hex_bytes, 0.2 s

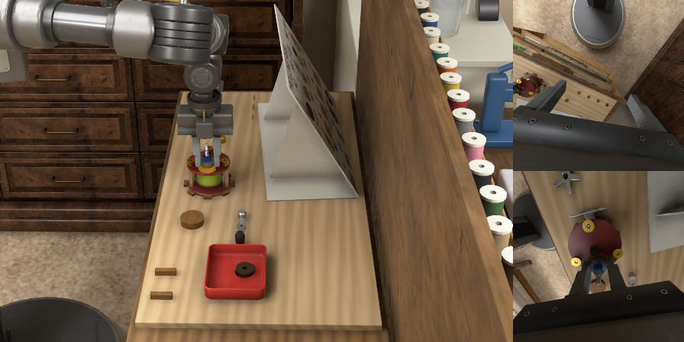R -110 956 1494, 0 100 0, 100 0 -1, 28. L -335 763 1767, 0 100 0, -22 0 98, 110. Base. Camera 1912, -1 55 83, 100 1 0

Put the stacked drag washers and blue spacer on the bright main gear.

8008008008008008009D0800800800800800800000800800800
